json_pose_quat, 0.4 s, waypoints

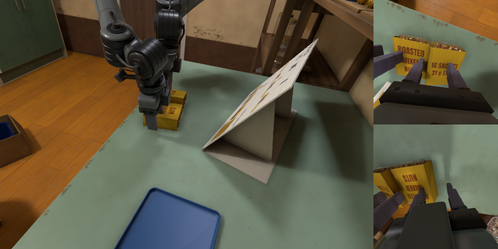R 349 -146 47, -19 13 -97, 81 -54 -23, 54. L 245 -76 70, 4 -3 -100, -83 55 -5, 57. Base. Camera 825 -298 432, -68 37 -63, 42 90 8
{"right": {"position": [0.349, -0.146, 0.047], "rotation": [0.104, -0.876, -0.467, 0.055], "gripper": 0.054}, "left": {"position": [0.245, -0.076, 0.070], "rotation": [0.010, -0.472, 0.881, -0.023], "gripper": 0.057}, "base": [0.000, 0.000, 0.000]}

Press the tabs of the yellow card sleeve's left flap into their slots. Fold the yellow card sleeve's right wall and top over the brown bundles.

{"right": {"position": [0.349, -0.147, 0.045], "rotation": [0.100, -0.877, -0.467, 0.054]}, "left": {"position": [0.251, -0.080, 0.079], "rotation": [-0.008, -0.472, 0.882, 0.013], "gripper": 0.072}}
